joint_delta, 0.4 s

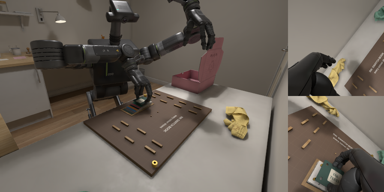R joints 123 22 -90 126 66 -84 87, 448 19 816, 1 0 -100, 94 34 1, 43, tips 14 20 124, 23 77 125, 7 80 125, -10 42 56, -22 41 51. L joints 148 45 -85 94 92 -97 50, 542 209 1067, 0 0 -100, -100 0 0, 96, tips 15 12 123, 21 -106 124, 4 -106 125, -13 -107 122, -28 -104 102. Torso joints 95. Camera 1016 -289 1121, -79 44 -42, 47 88 4

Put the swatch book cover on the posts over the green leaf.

R499486501499499496508485t501515497i499495499m500492498r500500500l501500501
